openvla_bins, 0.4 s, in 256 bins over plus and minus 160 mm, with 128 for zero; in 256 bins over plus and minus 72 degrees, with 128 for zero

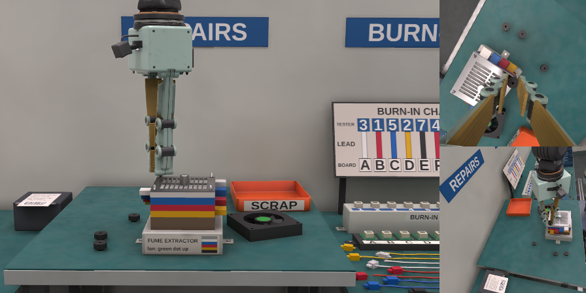R -109 26 1005, -1 99 17, -44 -15 89, 21. Base. Camera 334, 0 -99 -17

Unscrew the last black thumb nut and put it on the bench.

128 126 128 128 128 128 28 128 128 128
